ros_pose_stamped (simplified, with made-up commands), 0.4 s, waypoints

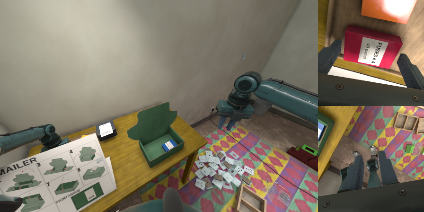R 474 -248 1074, 0 0 -100, -10 -100 0, 26. L 383 575 815, -13 -12 -98, 70 -71 -1, 96. Base. Camera 117 9 1422, 81 8 -58, 10 -100 0
right_pose: {position: {x: 0.4738, y: -0.2478, z: 1.0739}, orientation: {x: -0.999, y: 0.048, z: -0.002, w: 0.002}}
right_gripper: {position: 0.0257}
left_pose: {position: {x: 0.3834, y: 0.5753, z: 0.8148}, orientation: {x: 0.921, y: 0.380, z: -0.082, w: 0.031}}
left_gripper: {position: 0.0957}
base: {forward: 0.0000, left: 0.0000, turn_left: 0.000}

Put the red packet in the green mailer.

right_pose: {position: {x: 0.4738, y: -0.2478, z: 1.0738}, orientation: {x: -0.999, y: 0.048, z: -0.002, w: 0.002}}
left_pose: {position: {x: 0.3833, y: 0.5752, z: 0.8118}, orientation: {x: 0.923, y: 0.374, z: -0.079, w: 0.031}}
base: {forward: 0.0000, left: 0.0001, turn_left: 0.000}
